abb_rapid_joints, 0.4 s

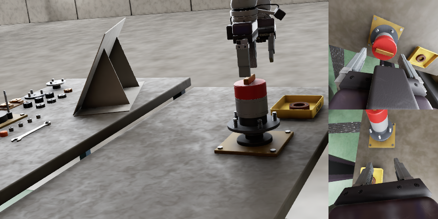R joints 5 23 40 99 63 45 25, 387 -77 190, -4 64 -77, 100 5 0, 60. L joints -5 9 36 108 0 26 5, 378 161 213, 1 0 -100, 0 -100 0, 94. Torso joints 779. Base. Camera 115 1550 520, 33 -90 -27, -94 -31 -12
T_ROB_R: MoveAbsJ [5.3,23.0,40.0,99.3,63.0,45.5,25.2], vmax, fine, tool0;
T_ROB_R: g_MoveTo 59.7;
T_ROB_L: MoveAbsJ [-5.1,9.4,36.3,107.9,0.0,25.7,5.3], vmax, fine, tool0;
T_ROB_L: g_MoveTo 93.6;
Set_torso [778.5];
Set_base [0.0,0.0,0.0];

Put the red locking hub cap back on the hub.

T_ROB_R: MoveAbsJ [5.3,23.1,40.0,99.2,63.0,45.5,25.3], vmax, fine, tool0;
T_ROB_L: MoveAbsJ [9.6,4.7,32.7,109.5,0.1,32.8,-9.4], vmax, fine, tool0;
